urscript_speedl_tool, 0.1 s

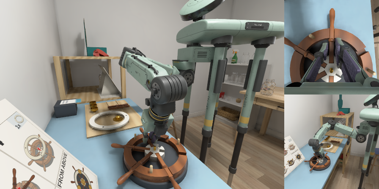R 27 292 423, -15 88 44, 94 0 33, 18. Base. Camera 1144, 0 28 96, 100 0 0

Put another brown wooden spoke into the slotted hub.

speedl(in_tool([0.038, 0.001, -0.071, 0.00, 0.00, 0.00]), a=5)
rq_move(216)
set_base([0.000, 0.000, 0.00])
